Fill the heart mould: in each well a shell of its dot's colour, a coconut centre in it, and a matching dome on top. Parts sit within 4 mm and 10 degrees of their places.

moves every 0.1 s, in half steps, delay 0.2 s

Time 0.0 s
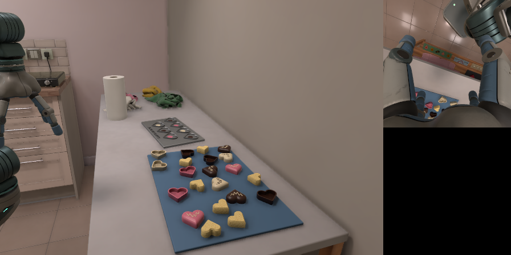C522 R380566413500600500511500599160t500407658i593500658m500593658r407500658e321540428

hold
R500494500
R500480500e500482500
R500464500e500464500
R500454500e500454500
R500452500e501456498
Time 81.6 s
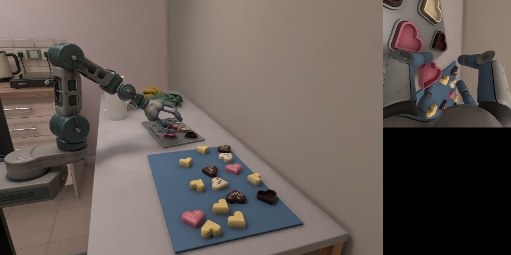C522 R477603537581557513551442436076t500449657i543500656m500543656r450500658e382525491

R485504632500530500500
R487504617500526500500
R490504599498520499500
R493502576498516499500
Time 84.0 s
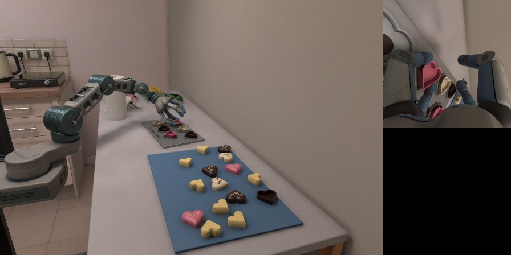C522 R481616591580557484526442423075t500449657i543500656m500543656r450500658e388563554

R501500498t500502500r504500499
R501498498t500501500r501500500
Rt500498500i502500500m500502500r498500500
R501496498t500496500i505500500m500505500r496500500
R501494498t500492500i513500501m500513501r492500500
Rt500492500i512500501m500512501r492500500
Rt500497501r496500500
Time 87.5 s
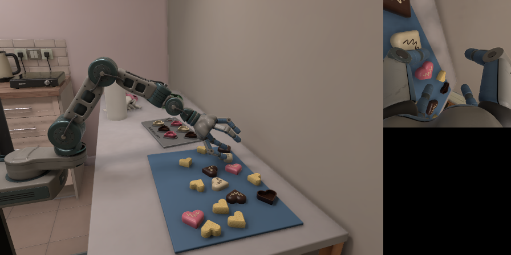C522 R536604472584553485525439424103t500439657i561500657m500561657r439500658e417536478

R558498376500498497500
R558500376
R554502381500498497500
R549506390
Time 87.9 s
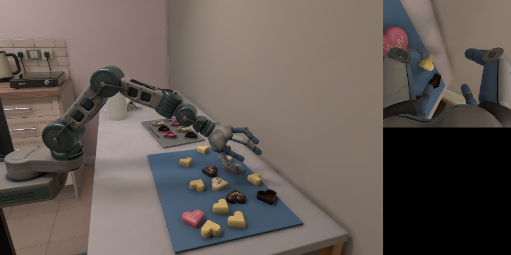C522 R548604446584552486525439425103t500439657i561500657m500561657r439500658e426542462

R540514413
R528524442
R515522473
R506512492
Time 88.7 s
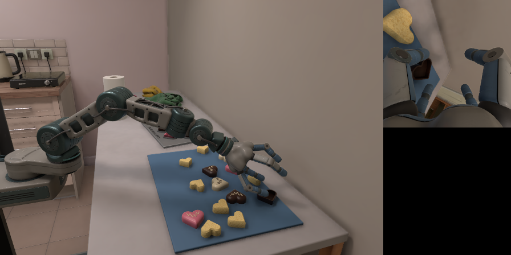C522 R559608422585551487525439425103t500439657i561500657m500561657r439500658e435557445

R511504493498500499500
R522510487
R523522483
R520532486
R512534492
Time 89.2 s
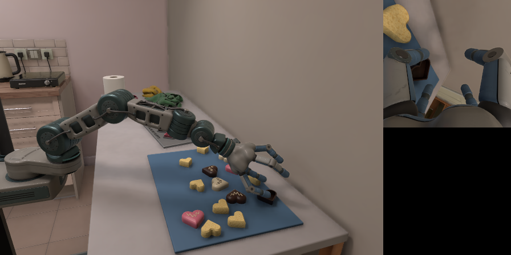C522 R560609421586550487524438425103t500439657i561500657m500561657r439500658e437560444

R505530497
R500516500
R500506500
R500500500
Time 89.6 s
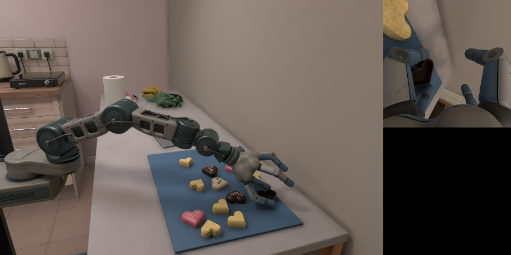C522 R564616419585550487524438425103t500439657i561500657m500561657r439500658e440567443

Rt500501500i499500500m500499500r501500500
Rt500505500i493500500m500493500r506500500
Rt500501500i499500500m500499500r501500500
Rt500504500i494500500m500494500r506500500
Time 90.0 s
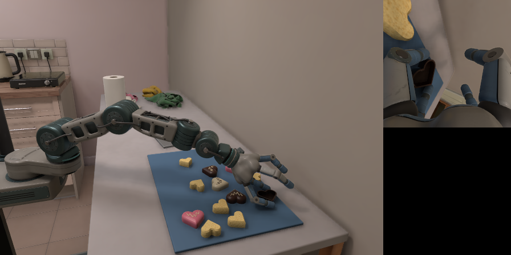C522 R564617419586550487524438425103t500439657i561500657m500561657r439500658e440567442

Rt500505500m500495500
Rr505500500
Ri495500500m500495500r505500499
Rt500504500i493500500m500494500r507500499
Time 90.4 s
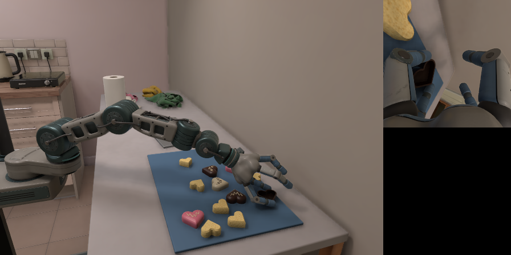C522 R564616419586550487524438425090t500445657i555500657m500554657r445500658e440567442

Rm500495499
Rt500506499i494500499m500495499r507500499
Rt500504500i498500500m500498500r505500500
Rt500503500i501500500m500500501r504500500
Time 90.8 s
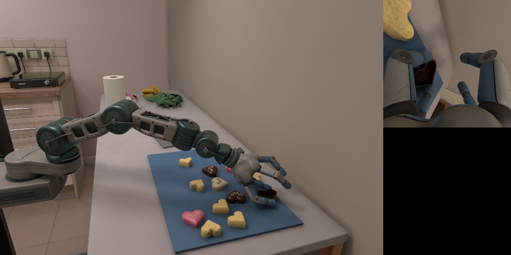C522 R564616419586550487524438425083t500447657i548500657m500549657r447500657e440567442

Rt500502500m500502500r503500500
Rt500501500i503500500m500502500
Rm500502500r503500500
Ri502500500m500502500
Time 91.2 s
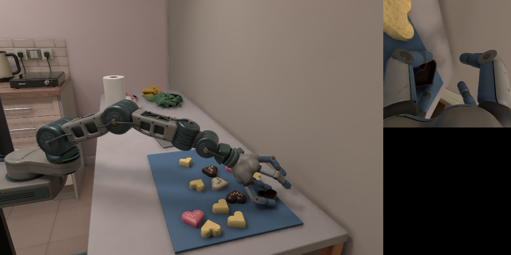C522 R564616419586550487524438425082t500447657i548500657m500548657r446500658e440567442

Rt500503500i499500500m500499500r504500500
Rt500505499i496500499m500497499r507500499
R500496500m500496499r508500499
R499478502i496500500m500496500r509500499
R494456508501502498500
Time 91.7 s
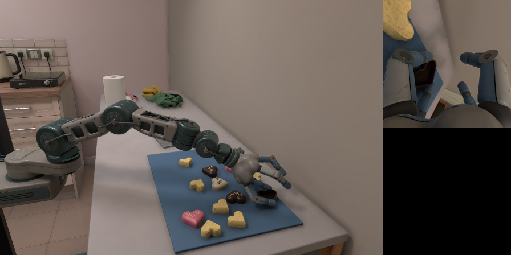C522 R564616419586550487524438425083t500447657i549500657m500549657r446500658e440567442

R471444531501504498500r508500499
R448446555500506500500
R424462580499510502500i502500500m500501500r506500499e444402560
R411482592499512502500t500503500i503500500m500503500r505500499e438412570
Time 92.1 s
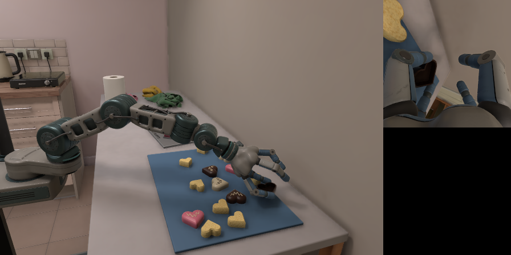C522 R562609421586549486523439424078t500448657i545500657m500545657r447500658e437560445

R407496597499512502500t500502500r504500499
R406500599500512503500i502500500m500503500
R408502600502514501500t500505500i499500500m500499500r507500500
R406500599500514500500i497500500m500497500r508500500
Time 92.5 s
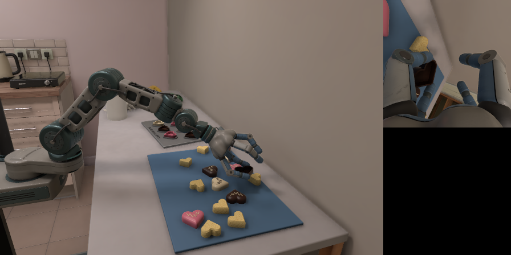C522 R545604439585549480517438423081t500447657i547500657m500547657r447500657e425542458

R406500599499514502500
R406502599499514502500r508500499
R406502599500514503500t500503499i501500500m500501500r506500499
R406502599500514503500i503500500m500502500r505500499
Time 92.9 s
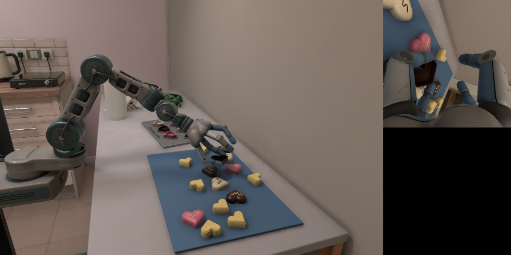C522 R525604459583549473511439422079t500448658i545500657m500546657r447500658e412533475

R406500599499514502500t500502499m500503500r504501499
R407502597499514502500t500502500i503500500m500503500
R414506589500512500500t500504500i499500500m500499500r507501499
R426512579500512500500t500505500i497500500r508501499
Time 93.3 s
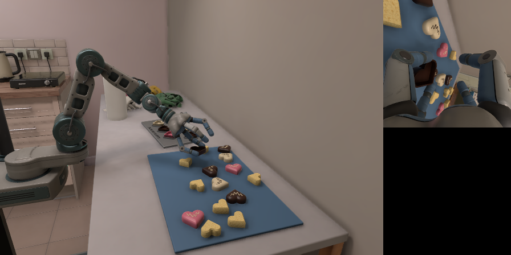C522 R506604479580550466504439421080t500447657i547500657m500547657r447500658e401529490

R448524555m500497500
R469530534499506502500
R486522514i500500499m500499500
Rt500503500i502500500m500502500r505501500
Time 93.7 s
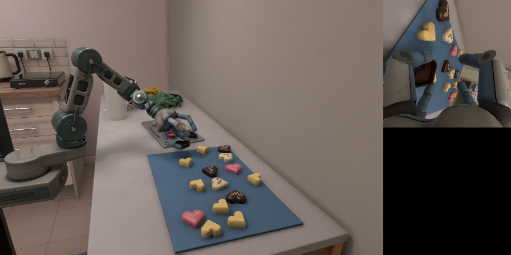C522 R491606495577550460499439421079t500448657i545500657m500546657r447500658e394529503

Ri503500500m500503500
Rt500502500i503500501r504501500
Rr504501499
R500506500t500504499i499500500m500499500r507501499
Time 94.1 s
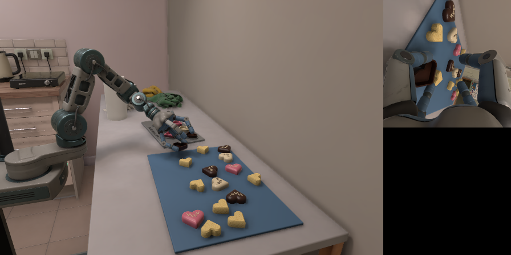C522 R489609497576550459498438421081t500448658i547500657m500547657r447500658e395530506

R500518500t500505499i497500499m500497500r508501499
R500526500r508501499
R499528502r508501499
R498524499t500503500i500500501m500501500r507501499
R498518499t500502500i502500501m500502500r505501500
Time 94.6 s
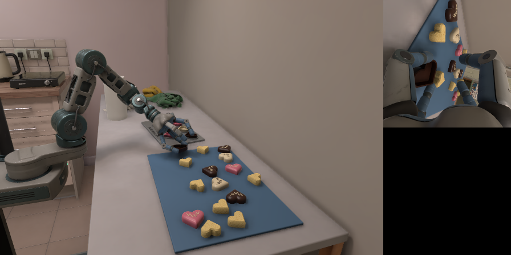C522 R489612497576550459498438421078t500448657i546500656m500546657r447500658e396531508

R500512500i503500501m500503500r504501500
Rt500502500m500503500r504501500
Rm500502500r505501499
Rt500504500i498500500m500498500r507501499
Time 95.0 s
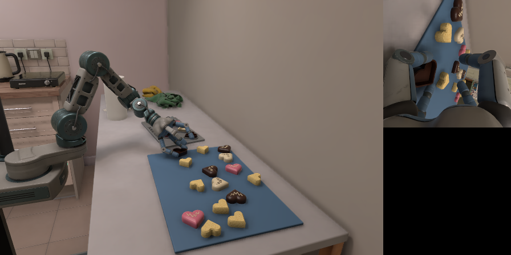C522 R489616497576550459498438421080t500448657i547500657m500547657r447500658e398533510

Rt500505499i497500499m500497500r508501499
Rt500504499i498500499r506501499
R501500498t500501500i501500500m500501500r502500500
R503500497t500498500i503500501m500503500r499500500
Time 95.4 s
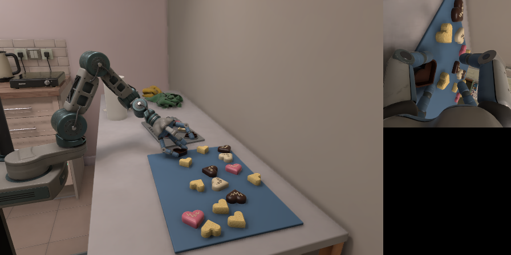C522 R489617497576550459498438421080t500448658i547500657m500547657r447500658e399533510

Rt500496500i506500501m500506500r496500500
Rt500495500i507500500m500507500r495500500
Rt500491500i512500500m500511500r491500500
Rt500495500r495500500
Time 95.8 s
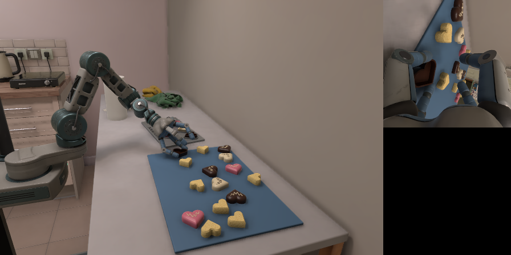C522 R489617496576550459498438421084t500445657i548500657m500548657r445500658e399533510

Rt500498500m500507501r498500500
hold
hold
R500480500500496500500
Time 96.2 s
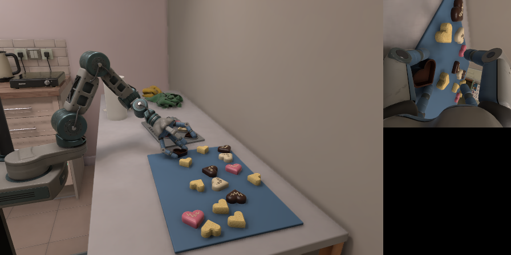C522 R489617496576550459498438421101t500439657i559500657m500559657r439500658e399533509

R500462500502488501500
R500460500502472504500
R500470500503456505500t500497500i504500500m500503500r497500500
R499482502502444507500
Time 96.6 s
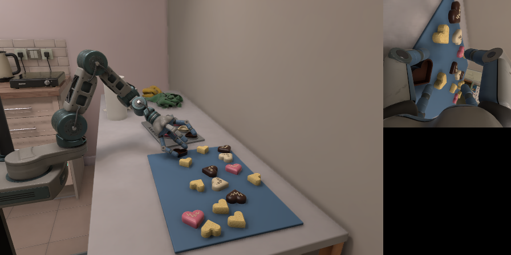C522 R489613497577551462501439421102t500439657i560500657m500561658r439500658e396531506

R499488502502438510500
R497492503502434510500
R497494503502434510500
R496496505499432510500
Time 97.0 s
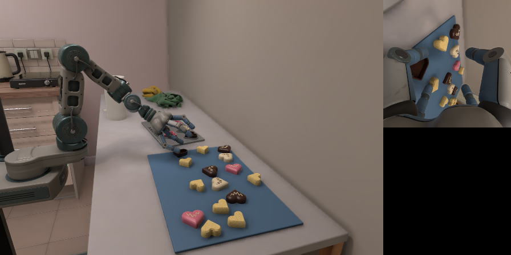C522 R489609498583555492532440427107t500437657i563500657m500563658r437500658e387525485

R496498507499432510500
R495500509498432509500
R494500508498432509500
R494500508496432507500
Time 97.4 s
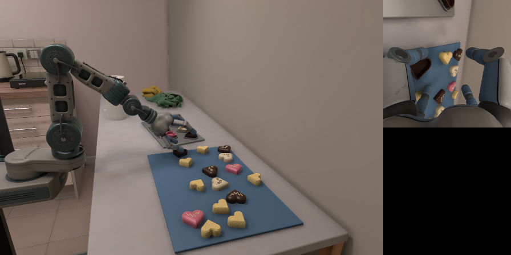C522 R488608500574561529566443450108t500436657i564500657m500563658r436500658e385524464

R492500506496432507500
R491502508495432506500
R491504508495434506500
R490504505493440505500
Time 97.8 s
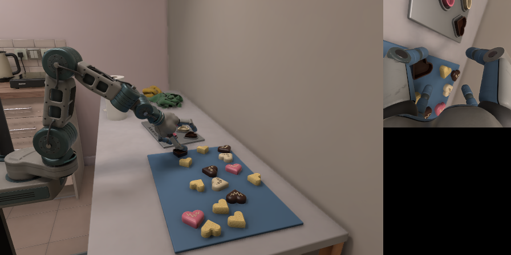C522 R486608503550565556583446488108t500436657i564500657m500563658r436500658e396527452

R492506504493448505500
R492506504495458503500
R494506500497470500500
R497504500500486500500
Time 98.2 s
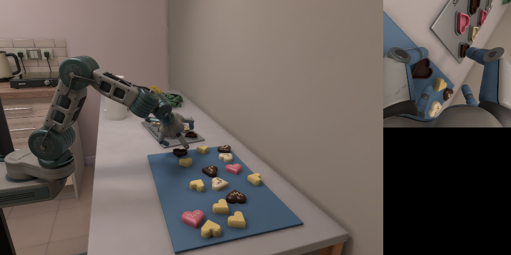C522 R483608504521570568582449527108t500436657i564500657m500563658r436500658e411533447

hold
hold
R500500500500500500500
hold
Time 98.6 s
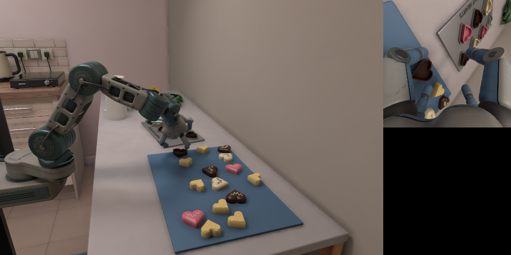C522 R482609505511571570578450538108t500436657i564500657m500563658r436500658e416537447

R505502504
R514506509500498500500
R518516513
R518530510500498500500
R510534506
